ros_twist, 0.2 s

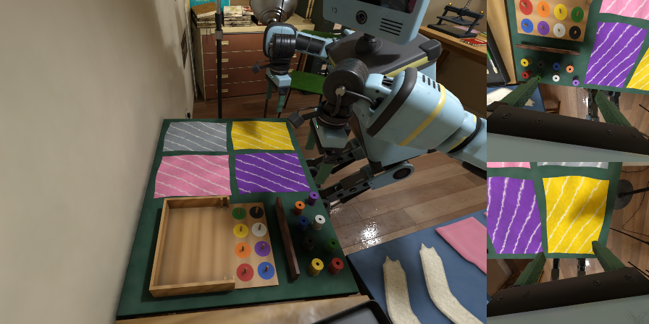R 433 47 178, 0 0 -100, 32 -95 0, 89. L 375 438 246, 0 0 -100, 0 -100 0, 110. Base. Camera 575 851 643, -4 -71 -70, -100 0 6

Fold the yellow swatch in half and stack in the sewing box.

right_twist: {linear: {x: 0.018, y: -0.054, z: -0.043}, angular: {x: 0.00, y: 0.01, z: 0.73}}
right_gripper: {position: 0.086}
left_twist: {linear: {x: 0.000, y: 0.000, z: 0.000}, angular: {x: 0.00, y: 0.00, z: 0.00}}
left_gripper: {position: 0.110}
cmd_vel: {linear: {x: 0.000, y: 0.000}, angular: {z: 0.00}}
